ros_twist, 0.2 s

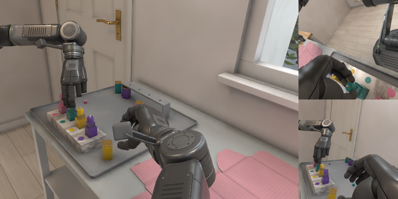R 431 -185 158, -9 71 -70, 66 57 50, 36, tips 15 21 124, 21 72 125, 4 72 125, -12 73 122, -28 75 109. L 457 134 98, 0 0 -100, 53 85 0, 14, tips 16 -32 124, 24 -61 125, 5 -61 125, -10 -43 56, -22 -42 51. Base. Camera 149 -551 472, 62 65 -44, 74 -68 5

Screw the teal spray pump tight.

right_twist: {linear: {x: 0.000, y: 0.000, z: 0.000}, angular: {x: 0.00, y: 0.00, z: 0.00}}
right_gripper: {position: 0.037}
right_thumb: {thumb_x: 0.000, thumb_y: 0.000, thumb_z: 0.000}
right_index: {index_x: 0.000, index_y: 0.000, index_z: 0.000}
right_middle: {middle_x: 0.000, middle_y: 0.000, middle_z: 0.000}
right_ring: {ring_x: 0.000, ring_y: 0.000, ring_z: 0.000}
right_little: {little_x: 0.000, little_y: 0.000, little_z: 0.000}
left_twist: {linear: {x: -0.001, y: 0.002, z: 0.001}, angular: {x: -0.02, y: 0.02, z: 0.85}}
left_gripper: {position: 0.018}
left_thumb: {thumb_x: 0.000, thumb_y: 0.011, thumb_z: 0.001}
left_index: {index_x: 0.002, index_y: -0.009, index_z: 0.000}
left_middle: {middle_x: -0.002, middle_y: -0.013, middle_z: 0.001}
left_ring: {ring_x: 0.000, ring_y: 0.000, ring_z: 0.000}
left_little: {little_x: 0.000, little_y: 0.000, little_z: 0.000}
cmd_vel: {linear: {x: 0.000, y: 0.000}, angular: {z: 0.00}}
